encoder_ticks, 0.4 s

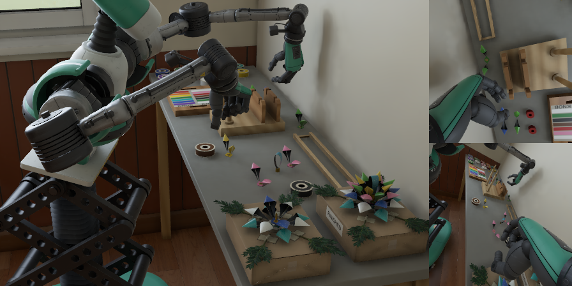R joints 144 79 -106 112 135 -80 -37, 415 -229 254, -8 8 -99, 25 97 6, 13, tips 17 27 106, 17 66 108, 6 44 74, -10 40 66, -22 39 59. L joints 121 55 -102 68 90 -106 -32, 523 450 156, -55 54 -64, -48 42 77, 21, tips 15 -29 125, 24 -65 126, 6 -65 125, -9 -40 66, -21 -39 59. Torso joints 153. Base. Camera 532 -1456 774, -10 90 -42, 99 11 0
3691,2947,840,3326,3588,1141,1630,13,17,27,106,17,66,108,6,44,74,-10,40,66,-22,39,59,3423,2672,886,2824,3070,845,1686,21,15,-29,125,24,-65,126,6,-65,125,-9,-40,66,-21,-39,59,153,0,0,2048

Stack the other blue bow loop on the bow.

3689,2947,839,3327,3587,1143,1628,13,17,28,107,17,66,108,6,44,74,-10,40,66,-21,39,59,3382,2733,862,2812,3019,955,1347,21,15,-29,125,24,-65,126,6,-65,125,-9,-40,66,-21,-39,60,154,0,0,2048
